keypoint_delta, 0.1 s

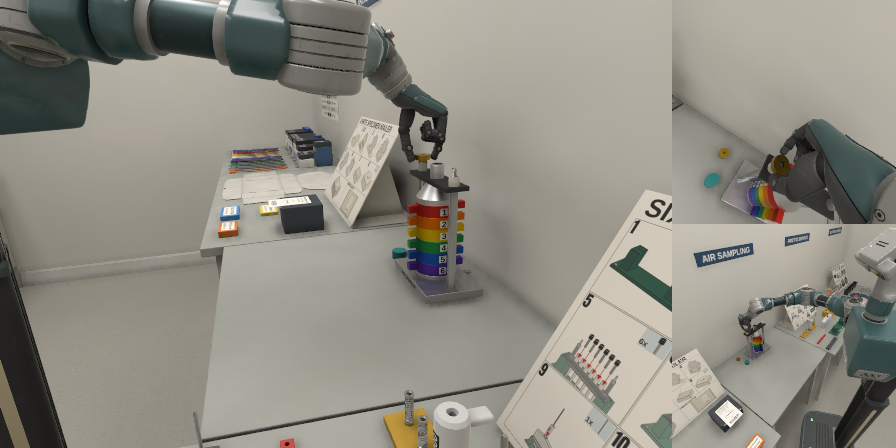R 165 147 866, 0 100 0, 98 0 19, 19, tips 17 23 124, 16 70 125, 6 45 69, -10 42 62, -22 41 56. Base. Camera 388, -2 31 95, 100 5 0

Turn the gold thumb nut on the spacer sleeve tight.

R500500499507500502494500500t483506500i515494500m500500500r500500500l500500500 B500500500
